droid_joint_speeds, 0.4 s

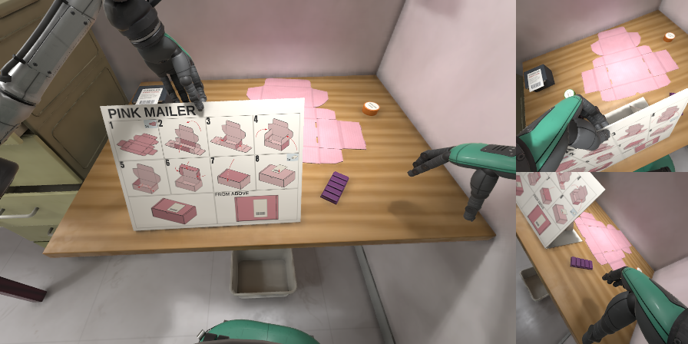R joints 5 43 15 124 65 -88 -16, 420 -299 161, -1 1 -100, 82 58 0, 96, tips 15 -12 123, 21 106 124, 4 106 125, -13 107 122, -28 104 102. L joints 64 46 -36 99 73 -102 59, 503 195 261, -36 -41 -84, -88 -16 45, 0, tips 15 -39 124, 21 -53 125, 4 -52 125, -13 -52 122, -28 -52 110. Torso joints 278. Base. Head 8 45. Camera 118 12 528, 63 10 -77, 15 -99 -1

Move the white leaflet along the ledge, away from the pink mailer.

[0.00, 0.00, 0.00, 0.00, 0.00, 0.00, 0.00, 0.00, 0.000, 0.000, 0.000, 0.000, 0.000, 0.000, 0.000, 0.000, 0.000, 0.000, 0.000, 0.000, 0.000, 0.000, 0.000, -0.11, 0.40, 0.31, 0.64, 0.08, -0.05, 0.41, 1.00, 0.003, -0.011, -0.008, 0.000, 0.007, -0.003, 0.001, 0.006, -0.003, 0.002, 0.003, -0.003, 0.000, 0.000, 0.000, 0.000, 0.000, 0.000, 0.000, 0.00, 0.00]
